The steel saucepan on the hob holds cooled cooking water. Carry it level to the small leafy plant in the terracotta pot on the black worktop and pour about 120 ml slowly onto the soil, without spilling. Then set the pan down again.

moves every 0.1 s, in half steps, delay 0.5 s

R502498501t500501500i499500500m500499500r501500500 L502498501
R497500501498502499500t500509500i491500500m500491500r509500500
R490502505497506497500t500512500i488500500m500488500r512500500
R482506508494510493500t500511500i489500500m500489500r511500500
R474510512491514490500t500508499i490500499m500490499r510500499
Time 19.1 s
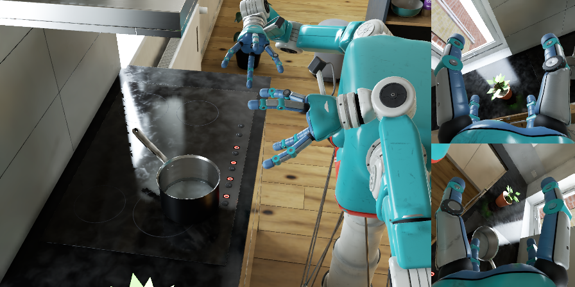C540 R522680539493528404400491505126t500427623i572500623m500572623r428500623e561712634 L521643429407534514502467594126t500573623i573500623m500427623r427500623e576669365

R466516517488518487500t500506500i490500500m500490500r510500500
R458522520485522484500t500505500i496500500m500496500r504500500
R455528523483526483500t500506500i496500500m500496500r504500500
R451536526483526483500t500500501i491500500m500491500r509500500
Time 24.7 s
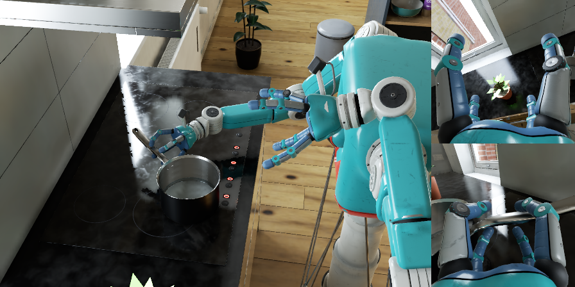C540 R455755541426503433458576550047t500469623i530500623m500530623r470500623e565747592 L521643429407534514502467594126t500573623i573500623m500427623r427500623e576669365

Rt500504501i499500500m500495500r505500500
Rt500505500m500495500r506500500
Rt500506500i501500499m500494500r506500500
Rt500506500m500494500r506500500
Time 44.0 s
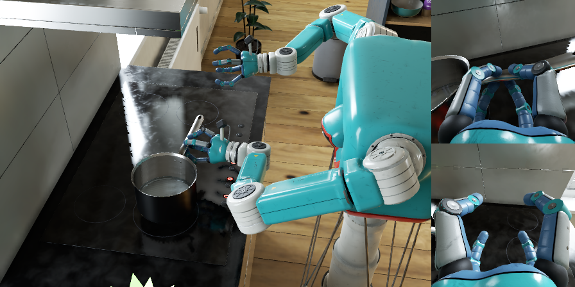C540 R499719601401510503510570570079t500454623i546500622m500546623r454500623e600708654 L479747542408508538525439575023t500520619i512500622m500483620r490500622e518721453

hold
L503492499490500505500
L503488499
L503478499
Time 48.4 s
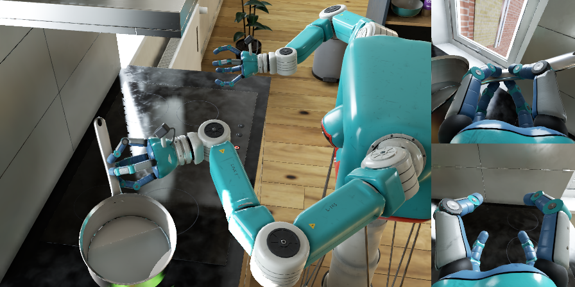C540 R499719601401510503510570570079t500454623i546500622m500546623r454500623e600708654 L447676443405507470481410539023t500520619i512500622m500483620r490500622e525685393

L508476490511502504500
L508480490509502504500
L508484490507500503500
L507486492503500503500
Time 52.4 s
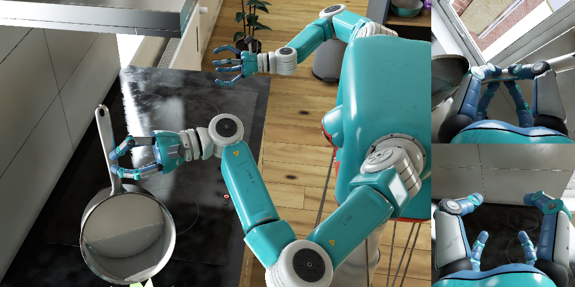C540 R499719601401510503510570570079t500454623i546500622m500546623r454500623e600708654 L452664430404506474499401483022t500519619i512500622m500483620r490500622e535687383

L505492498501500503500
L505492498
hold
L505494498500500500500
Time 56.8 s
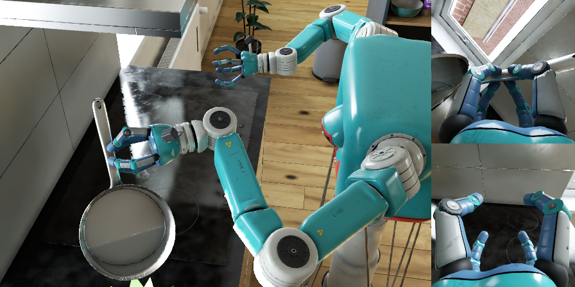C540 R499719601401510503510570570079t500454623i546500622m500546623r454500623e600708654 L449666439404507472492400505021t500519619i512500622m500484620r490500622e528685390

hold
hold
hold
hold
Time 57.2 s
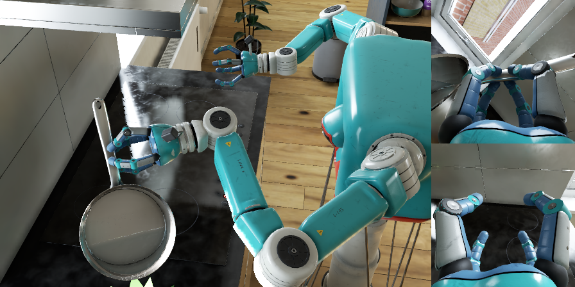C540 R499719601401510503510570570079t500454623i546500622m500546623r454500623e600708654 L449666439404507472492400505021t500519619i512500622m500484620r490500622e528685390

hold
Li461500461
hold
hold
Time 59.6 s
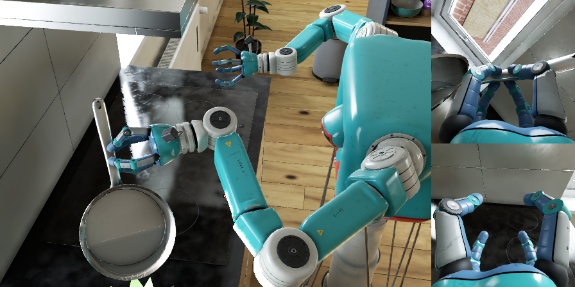C540 R499719601401510503510570570079t500454623i546500622m500546623r454500623e600708654 L449666439404507472492400505021t500519619i512500622m500484620r490500622e528685390

L503494503492500499500
L502496507490500498500
L501500509486500497500
L502504511485500494500
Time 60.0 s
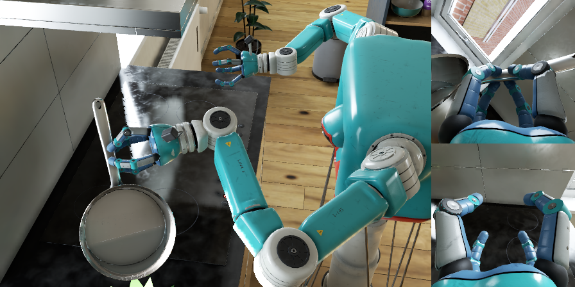C540 R499719601401510503510570570079t500454623i546500622m500546623r454500623e600708654 L449666439404507472492400505021t500519619i512500622m500484620r490500622e528685390

L502506511481500493500
L499508513479500494500
L499512513475500493500
L500518511471500491500
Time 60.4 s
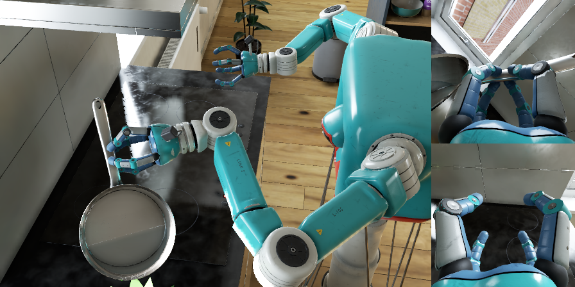C540 R499719601401510503510570570079t500454623i546500622m500546623r454500623e600708654 L449666439404506472491401508021t500519619i512500622m500484620r490500622e527685391

L502520507469500490500
L502524505469500490500
L504526501469500490500
L504528500469500490500
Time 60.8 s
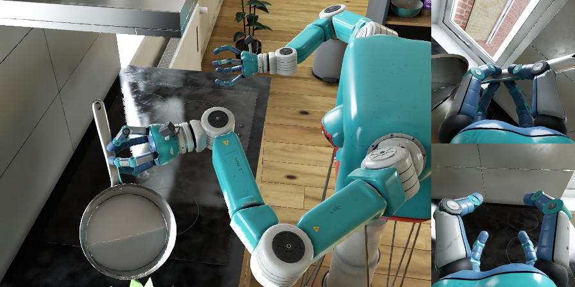C540 R499719601401510503510570570079t500454623i546500622m500546623r454500623e600708654 L448670442405507471486403522021t500519619i512500622m500484620r490500622e526685392

L505530498469500490500i461500460r538500461
L505534498468500488500
L506534496468500488500
L507534498468500490500
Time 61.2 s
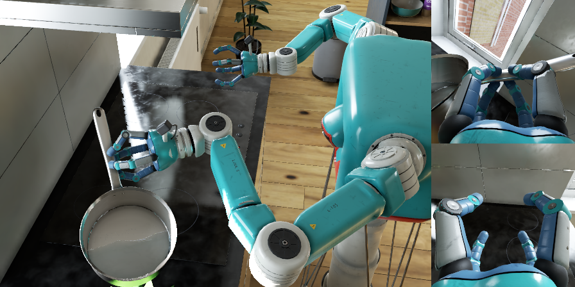C540 R499719601401510503510570570079t500454623i546500622m500546623r454500623e600708654 L448676443405507470481410540021t500519619i512500622m500484620r490500622e525685393

L512534519468500490500
L520532544469500490500
L525528569473500492500
L528522583477502493500
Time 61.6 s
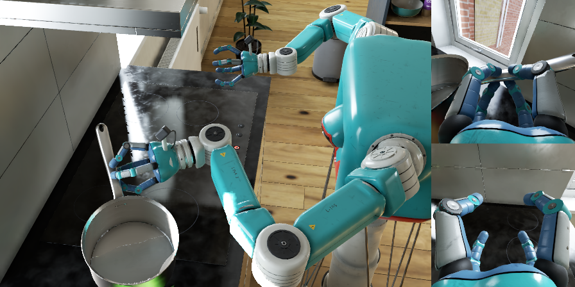C540 R499719601401510503510570570079t500454623i546500622m500546623r454500623e600708654 L448685443405508469475421556021t500519619i512500622m500484620r490500622e526686392

L530516589481504495500
L530512589483506494500
L530510589485506494500
L530508589486508497500
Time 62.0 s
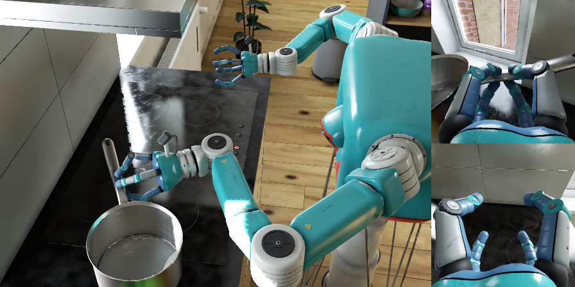C540 R499719601401510503510570570079t500454623i546500622m500546623r454500623e600708654 L451693451406507468471433569022t500519619i512500622m500484620r490500622e522690398

L530506589490510498500
L530504589492512499500
L530506589493516497500
L530508589493518497500
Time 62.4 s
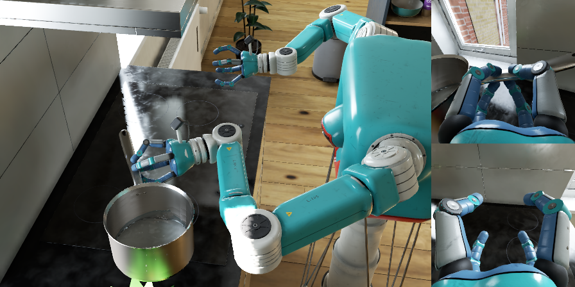C540 R499719601401511503510570570079t500454623i546500622m500546623r454500623e600708654 L456697467405507470472439574022t500519619i512500622m500484620r490500622e515693412

L531512587492518499500
L531514587492520499500
L530518584492522499500
L529524582492524499500
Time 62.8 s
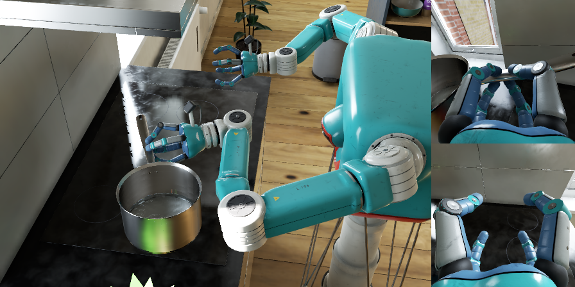C540 R499719601401511503510570570079t500454623i546500622m500546623r454500623e600708654 L463700489402507479479441578022t500519619i512500622m500484620r490500622e511696427

L528530579492526499500
L527534575492528499500
L525540569492528499500
L523544562494528500500
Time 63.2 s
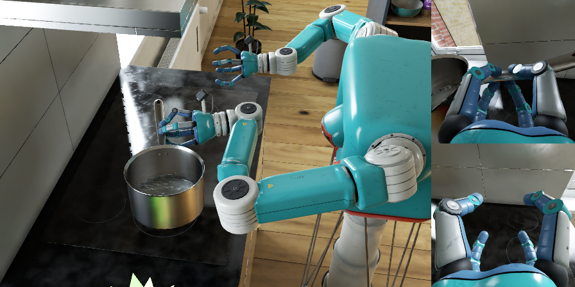C540 R499719601401510503510570570079t500454623i546500622m500546623r454500623e600708654 L469704508400507494491441580022t500519619i512500622m500484620r490500622e510699439

L521554557493528502500
L520562555491526501500
L516570547491522501500
L515574538493518502500
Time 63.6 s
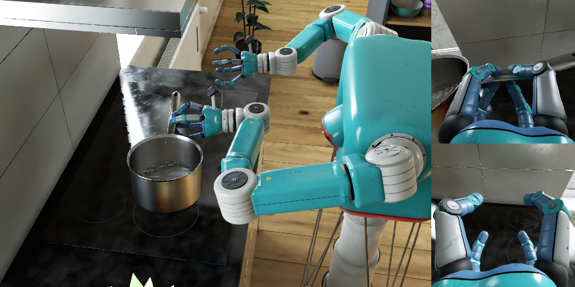C540 R499719601401511503510570570079t500454623i546500622m500546623r454500623e600708654 L474711523401508511505441581022t500519619i512500622m500484620r490500622e511703446

L512576526493512502500
L510572519492506503500
L506564511
L506554507
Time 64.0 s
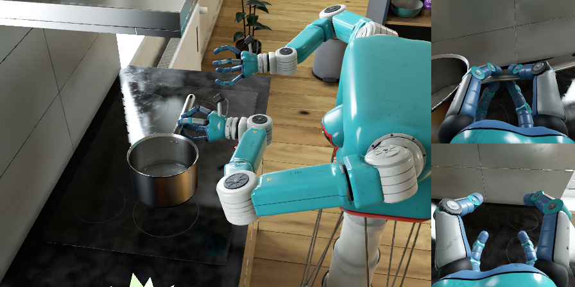C540 R499719601401511503510570570079t500454623i546500622m500546623r454500623e600708654 L478725536405508530520441578022t500519619i512500622m500484620r490500622e513709450

L506542502
L504532500
L503520499
L503514499
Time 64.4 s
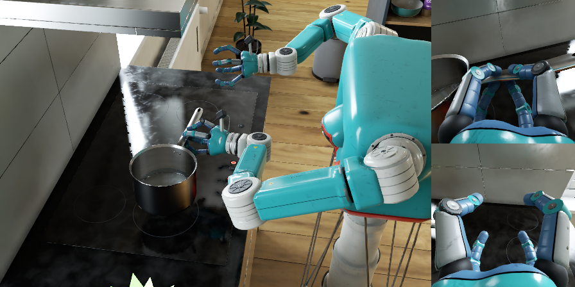C540 R499719601401511503510570570079t500454623i546500622m500546623r454500623e600708654 L480744542408508537526440576022t500519619i512500622m500484620r490500622e517718453

L503510499
L503506499494500504500
L503502499498500506500
L504500501500500506500
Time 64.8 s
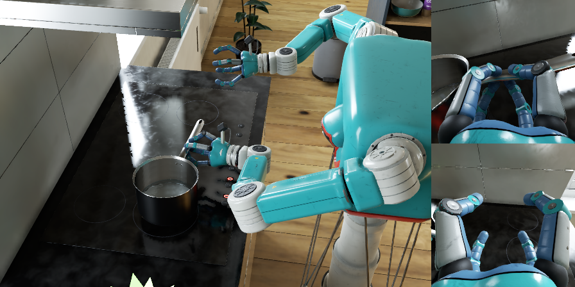C540 R499719601401510503510570570079t500454623i546500622m500546623r454500623e600708654 L480752542408508537525440576022t500519619i512500622m500484620r490500622e519722455

L504498500502500507500
L503496499502500507500m501531475
L503494499
hold
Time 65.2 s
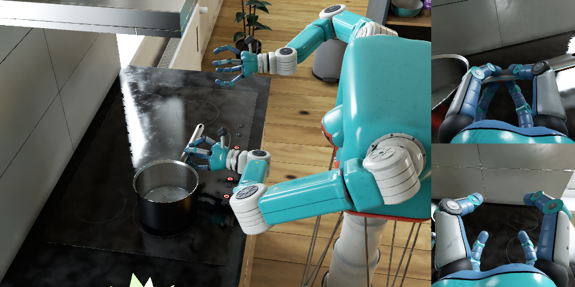C540 R499719601401510503510570570079t500454623i546500622m500546623r454500623e600708654 L480755542408507537526439575022t500519619i512500622m500484620r490500622e520724455

hold
hold
hold
hold
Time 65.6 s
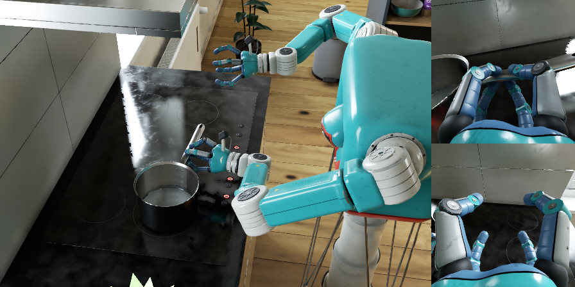C540 R499719601401510503510570570079t500454623i546500622m500546623r454500623e600708654 L480756542407504538527436572022t500519619i512500622m500484620r490500622e521725455

L501494498
hold
L501496498
hold
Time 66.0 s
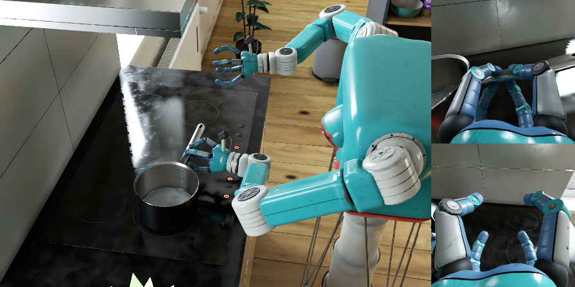C540 R499719601401510503510570570079t500454623i546500622m500546623r454500623e600708654 L480756543407504538527436572022t500519619i512500622m500484620r490500622e521725455

hold
L502500501502500501500t500485492i467500472m501525482r531500473
Lt500495498i486500493m500510495r513500493
L504502500t500501500i501500500m500499500r499500500
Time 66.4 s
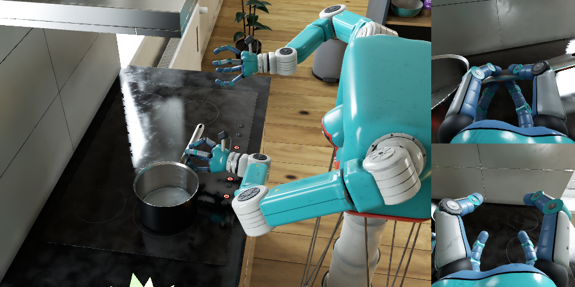C540 R499719601401510503510570570079t500454623i546500622m500546623r454500623e600708654 L480756542407504538527436572022t500519619i512500622m500484620r490500622e521725455

hold
Lt500501499i501500499m500498500r499500499
Lt500502500i502500499m500497500r498500499
Lt500509501i511500500m500490501r489500500
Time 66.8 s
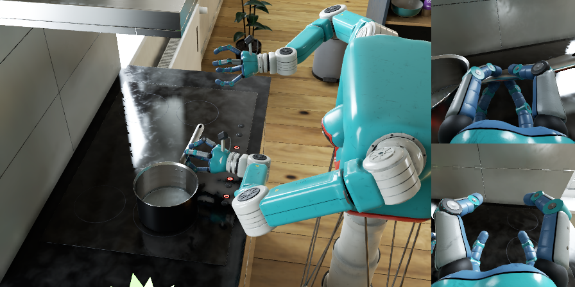C540 R500719601401510503510570570079t500454623i546500622m500546623r454500623e600708654 L479756542407503537526434571021t500519619i512500622m500484620r490500622e521725455

Lt500519503i525500500m500480502r473500500
Lt500523503i522500501r477500501
Lt500516502i513500500m500489502r485500501
Lt500502501i504500500
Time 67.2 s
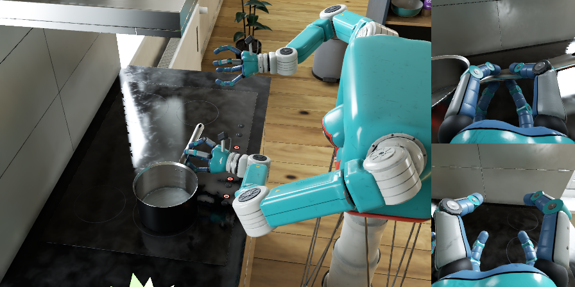C540 R500719601401510503510570570079t500454623i546500622m500546623r454500623e600708654 L480756542407503537527435571027t500522620i515500622m500482620r487500622e521725455

Lt500493500r499500500
Lt500492500
hold
hold
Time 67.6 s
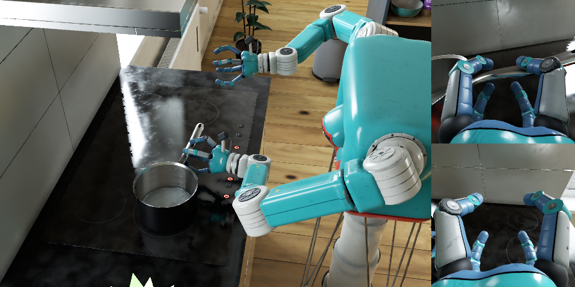C540 R500719601401510503510570570079t500454623i546500622m500546623r454500623e600708654 L480756542407503538527436572066t500544623i536500623m500464622r465500623e522726455

Lt500502500i503500500m500497500r496500500
Lt500503500
Lr497500500
hold
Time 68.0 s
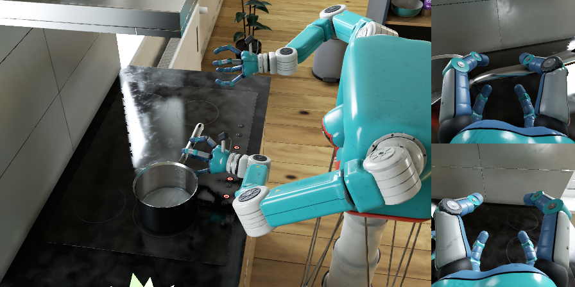C540 R500719601401510503510570570079t500454623i546500622m500546623r454500623e600708654 L480756542407503538527436572060t500537623i536500623m500463623r464500623e522726455

hold
L505496498
L510496495t500504500i505500500m500496500r496500500
L518496492t500505500i506500500m500494500r494500500
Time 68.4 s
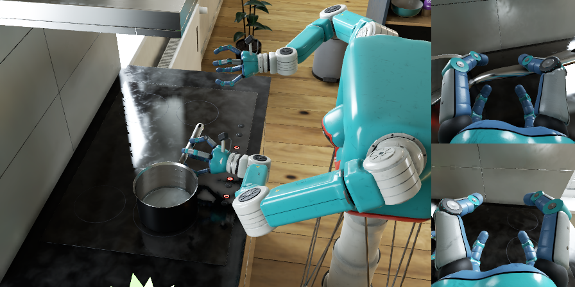C540 R500719601401510503510570570079t500454623i546500622m500546623r454500623e600708654 L480756542407503538527436572065t500539623i539500623m500461623r461500623e522726455

L528496489t500504500i504500500m500496500r496500500
L537494486t500508500i508500500m500492500r492500500
L544486485503500499500t500504500i504500500m500496500r496500500
L547472484512500496500t500506500i507500500m500493500r493500500
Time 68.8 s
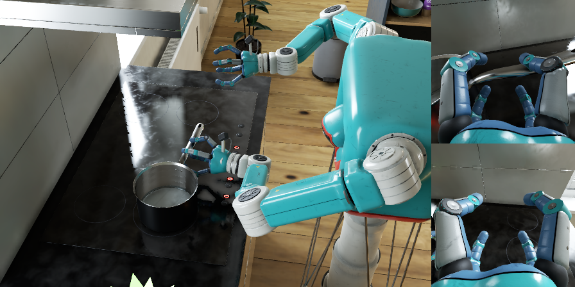C540 R500719601401510503510570570079t500454623i546500622m500546623r454500623e600708654 L480756542407503538527436572066t500540623i539500623m500461623r461500623e522726455

L547460484520500493500
L546448486520500493500t500503500
L544442485517498494500
L539442487512498496500
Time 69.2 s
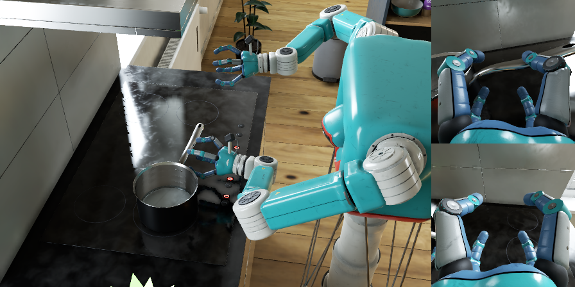C540 R500719601401510503510570570079t500454623i546500622m500546623r454500623e600708654 L487755540407503538527435572079t500547623i546500623m500454623r454500623e522727452

L534448489510500497500
L524458492507500498500
L517472496
L509484499
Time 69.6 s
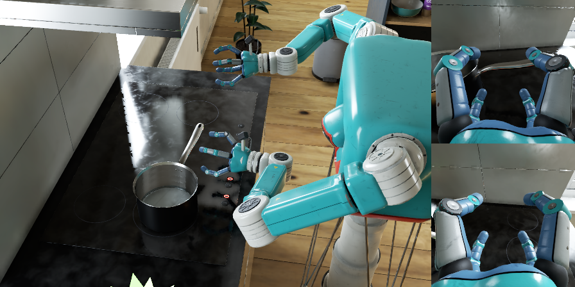C540 R500719601401510503510570570079t500454623i546500622m500546623r454500623e600708654 L497745536408504538522425562088t500551623i551500623m500449623r449500623e522727448

hold
hold
hold
L503498499
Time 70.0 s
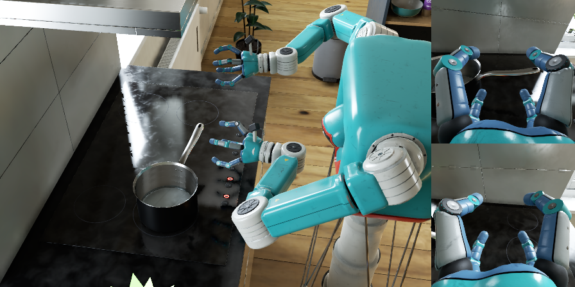C540 R500719601401510503510570570079t500454623i546500622m500546623r454500623e600708654 L503737534408504538521421558089t500551623i551500623m500449623r449500623e521726448

hold
hold
hold
hold
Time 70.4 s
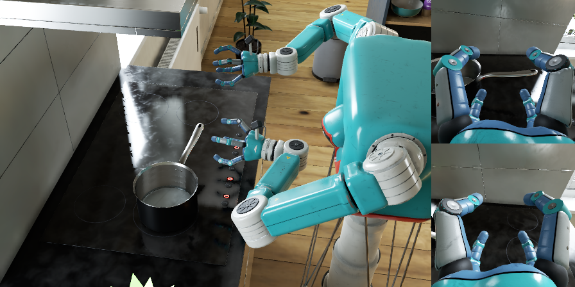C540 R500719601401510503510570570079t500454623i546500622m500546623r454500623e600708654 L503736534408503538521421558089t500551623i551500623m500449623r449500623e521726448

hold
hold
hold
hold
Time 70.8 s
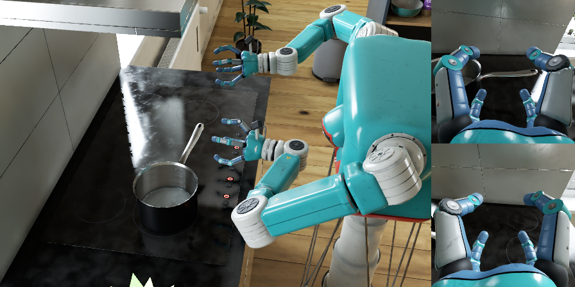C540 R500719601401510503510570570079t500454623i546500622m500546623r454500623e600708654 L503736534408503538521421558089t500551623i551500623m500449623r449500623e521726448

hold
hold
hold
hold
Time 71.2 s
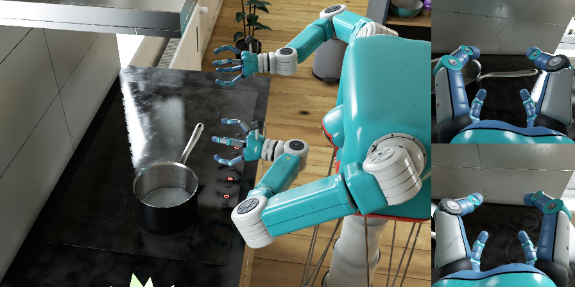C540 R500719601401510503510570570079t500454623i546500622m500546623r454500623e600708654 L503736534408503538521421558089t500551623i551500623m500449623r449500623e521726448

hold
hold
hold
hold
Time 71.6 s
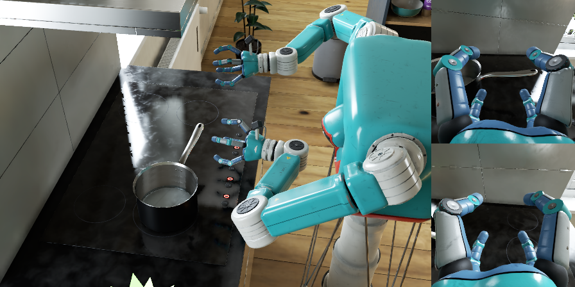C540 R500719601401510503510570570079t500454623i546500622m500546623r454500623e600708654 L503736534408503538521421558089t500551623i551500623m500449623r449500623e521726448

hold
hold
hold
hold
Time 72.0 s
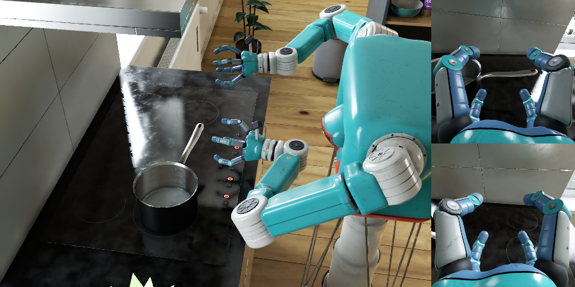C540 R500719601401510503510570570079t500454623i546500622m500546623r454500623e600708654 L503736534408503538521421558089t500551623i551500623m500449623r449500623e521726448

done
